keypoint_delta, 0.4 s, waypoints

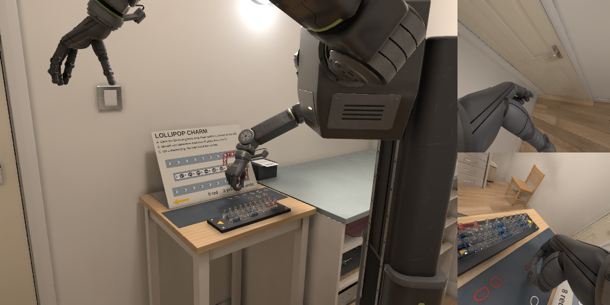R 41 408 1109, 5 100 -2, -62 1 -79, 0, tips 14 36 92, 16 43 92, 5 38 53, -9 36 47, -18 35 43. L -281 5 636, 0 100 0, 100 0 -8, 81, tips 13 10 103, 18 -89 104, 3 -89 105, -11 -90 102, -24 -88 86. Base. Camera 466, 0 23 97, 100 -1 0

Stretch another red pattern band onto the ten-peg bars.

R519491482500499492491499503t502508495i502492495m500500500r500500500l501499501 L500500500 B500500500
